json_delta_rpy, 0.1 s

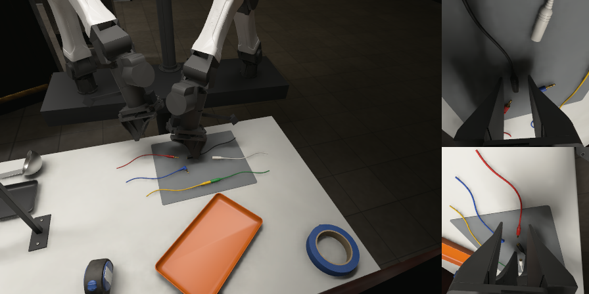R 354 -139 78, 30 23 -92, -89 40 -19, 30. L 404 15 19, 23 -30 -92, 97 11 21, 30. Camera 934 -78 595, -67 22 -71, 26 96 5

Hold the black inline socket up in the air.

{}
